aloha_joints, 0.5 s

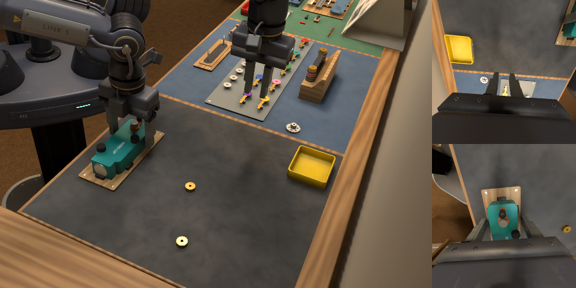R joints -19 62 42 86 -53 71 -53, 399 127 35, 0 0 -100, 74 67 0, 76. L joints 12 19 -2 87 -20 70 -56, 459 375 138, 0 0 -100, -74 -67 0, 23. Torso joints 476. Base. Camera 1118 -32 643, -68 34 -65, 39 92 7
[0.214, 0.329, -0.039, 1.524, -0.346, 1.219, -0.978, 0.21, -0.334, 1.081, 0.727, 1.495, -0.932, 1.243, -0.920, 0.69, 0.476, 0.000, 0.000, 0.000]

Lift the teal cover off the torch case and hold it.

[0.214, 0.329, -0.039, 1.524, -0.346, 1.219, -0.978, 0.21, -0.333, 1.081, 0.729, 1.496, -0.929, 1.242, -0.921, 0.48, 0.476, 0.000, 0.000, 0.000]
